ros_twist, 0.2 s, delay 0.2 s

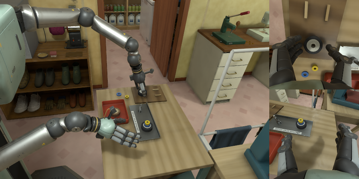R 524 -144 124, 88 7 -47, 17 -97 17, 126, tips 0 -76 145, 23 74 147, 0 74 147, -23 74 147. L 690 228 42, 27 0 -96, -2 -100 0, 69, tips 0 44 145, 23 -43 147, 0 -43 146, -23 -42 146. Base. Camera 397 -691 769, 20 77 -60, 97 -22 4

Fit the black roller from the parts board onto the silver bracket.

right_twist: {linear: {x: 0.000, y: 0.000, z: 0.000}, angular: {x: 0.00, y: 0.00, z: 0.00}}
right_gripper: {position: 0.126}
right_thumb: {thumb_x: 0.000, thumb_y: 0.000, thumb_z: 0.000}
right_index: {index_x: 0.000, index_y: 0.000, index_z: 0.000}
right_middle: {middle_x: 0.000, middle_y: 0.000, middle_z: 0.000}
right_ring: {ring_x: 0.000, ring_y: 0.000, ring_z: 0.000}
left_twist: {linear: {x: -0.003, y: 0.002, z: 0.002}, angular: {x: 0.00, y: 0.00, z: 0.00}}
left_gripper: {position: 0.040}
left_thumb: {thumb_x: 0.000, thumb_y: -0.010, thumb_z: 0.000}
left_index: {index_x: 0.000, index_y: -0.001, index_z: 0.000}
left_middle: {middle_x: 0.000, middle_y: -0.028, middle_z: 0.005}
left_ring: {ring_x: 0.000, ring_y: 0.002, ring_z: 0.000}
cmd_vel: {linear: {x: 0.000, y: 0.000}, angular: {z: 0.00}}
